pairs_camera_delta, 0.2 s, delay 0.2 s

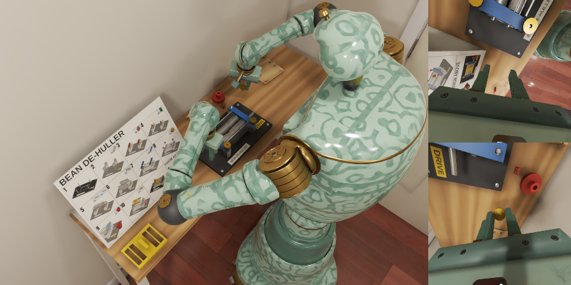R 112 -219 1574, -1 39 92, -97 -24 9, 24. L -30 38 1375, 0 56 83, 86 42 -28, 40. Base. Camera 1286, 0 -55 -83

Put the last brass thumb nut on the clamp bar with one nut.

R: position x=+13 y=+19 z=-28 rotation rx=-1.1 ry=-12.1 rz=-37.4 grip=-4 | L: position x=+23 y=-14 z=+15 rotation rx=+0.1 ry=-21.1 rz=-32.7 | base forward=+0 left=+0 turn_left=+0.0
